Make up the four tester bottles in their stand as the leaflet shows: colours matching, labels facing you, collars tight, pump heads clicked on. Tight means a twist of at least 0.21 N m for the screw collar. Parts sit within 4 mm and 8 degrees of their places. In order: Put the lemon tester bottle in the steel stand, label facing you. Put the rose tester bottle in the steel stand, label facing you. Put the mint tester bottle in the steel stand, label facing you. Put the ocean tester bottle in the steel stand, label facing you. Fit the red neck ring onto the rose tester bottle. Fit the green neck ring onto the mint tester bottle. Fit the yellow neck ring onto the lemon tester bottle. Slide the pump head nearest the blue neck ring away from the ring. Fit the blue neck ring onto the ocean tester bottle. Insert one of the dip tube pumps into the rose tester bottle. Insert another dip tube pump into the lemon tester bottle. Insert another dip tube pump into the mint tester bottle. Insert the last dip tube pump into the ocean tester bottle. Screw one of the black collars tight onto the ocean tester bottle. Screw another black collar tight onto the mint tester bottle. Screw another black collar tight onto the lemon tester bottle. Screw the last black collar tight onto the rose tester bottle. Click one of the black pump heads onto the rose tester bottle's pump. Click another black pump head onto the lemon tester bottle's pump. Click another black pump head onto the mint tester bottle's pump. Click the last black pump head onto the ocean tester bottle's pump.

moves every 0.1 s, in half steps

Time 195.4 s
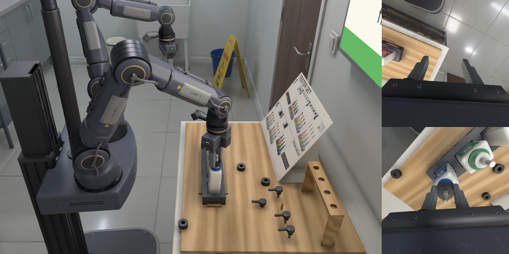C533 R517689491500600500566500575032e459587461 L471657612500600500468500595067e395582604

R498500498500624498500
R498502500500624500500
R498502500502624500500
R500500500502620498500
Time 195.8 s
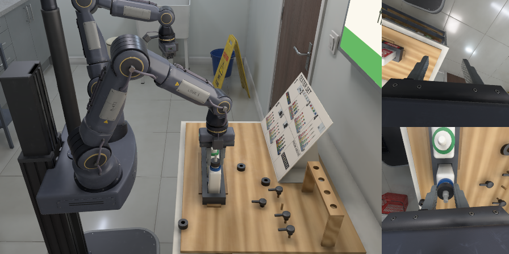C533 R517689491500600500600500495032e458586467 L471657612500600500468500595067e395582604

R500500498502608498500
R500500500502584498500
R500500500500554498500
R498500500500524498500
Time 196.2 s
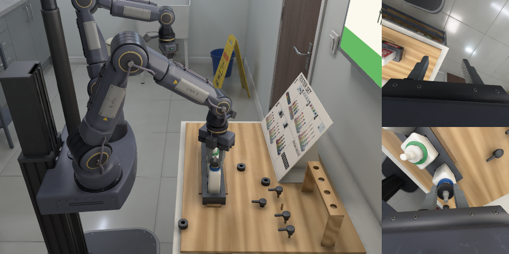C533 R517690491499600500583500445032e457585472 L471657612500600500468500595067e395582604

R498500498
hold
hold
R500500498500500500511
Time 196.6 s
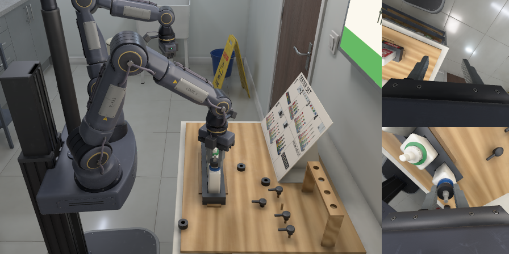C533 R517690491500600500583500444032e456585472 L471657612500600500468500595067e395582604

hold
hold
hold
hold
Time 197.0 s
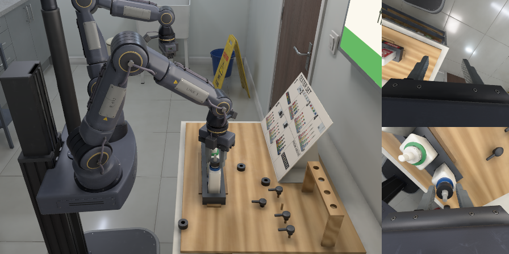C533 R517690491500600500583500444043e457585472 L471657612500600500468500595067e395582604

hold
R498498500500486498500
R498498500502460498500
R498498498500428500500
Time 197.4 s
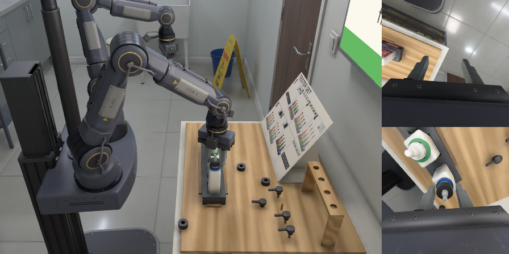C533 R517690491501600500592500462043e456585471 L471657612500600500468500595067e395582604

R498500498500400500500
R498500498500386500500
R498500498500382500500
R498498498500380500500
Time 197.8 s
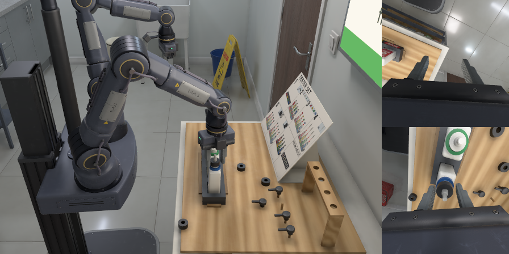C533 R517690491500600500591500542043e458586466 L471657612500600500468500595067e395582604

R498498500500380500500
R498498500500376500500
R498500498500380500500
R500500498500382500500e508512470
